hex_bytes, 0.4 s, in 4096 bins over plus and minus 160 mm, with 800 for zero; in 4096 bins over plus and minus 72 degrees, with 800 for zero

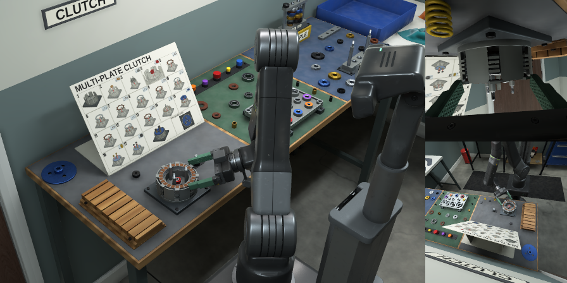R -35 1010 1128, -94 33 -4, 5 0 -100, 97. Base. Camera 1945, 1 62 79, 100 -2 0

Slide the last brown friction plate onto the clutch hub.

800800800800800800000800800800
